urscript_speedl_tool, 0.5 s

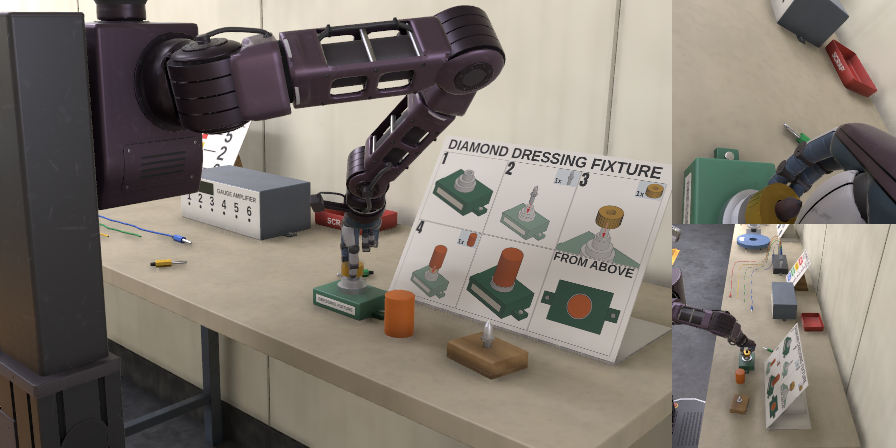R 29 402 1269, 1 100 -1, -9 1 100, 28, tips 15 20 104, 21 60 105, 5 61 105, -8 36 47, -18 35 43. Base. Camera 1322, 0 25 97, 100 0 0

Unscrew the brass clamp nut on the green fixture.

speedl(in_tool([0.000, 0.000, -0.003, -0.01, 0.00, -0.18]), a=5)
rq_move(210)
set_thumb([0.000, -0.025, 0.008])
set_index([0.002, 0.013, 0.002])
set_middle([0.001, 0.011, 0.003])
set_ring([0.000, 0.000, 0.000])
set_little([0.000, 0.000, 0.000])
set_base([0.000, 0.000, 0.000])
